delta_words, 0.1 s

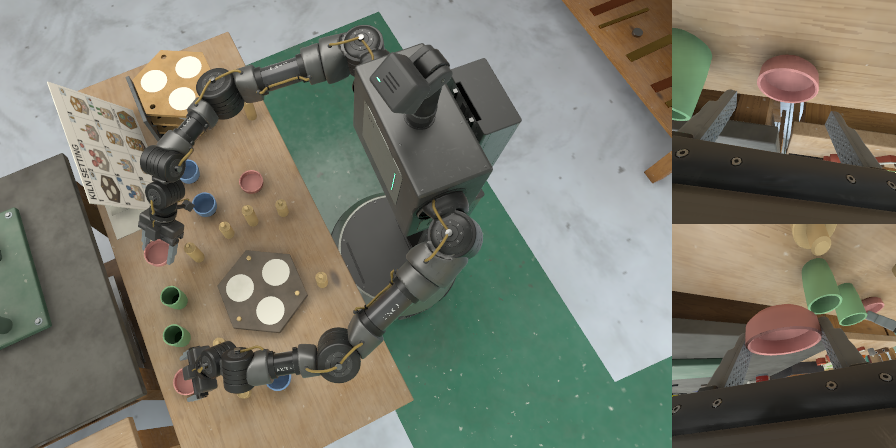R -513 1336 385, -30 79 -54, 88 0 -48, 72. L -425 1428 59, -59 79 -17, 28 0 -96, 100. Base. Camera 1495, -2 94 33, 100 2 0

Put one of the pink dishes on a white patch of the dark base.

R right 55 up 11 near 19 ccw 8 close 10 L right 0 B500500500
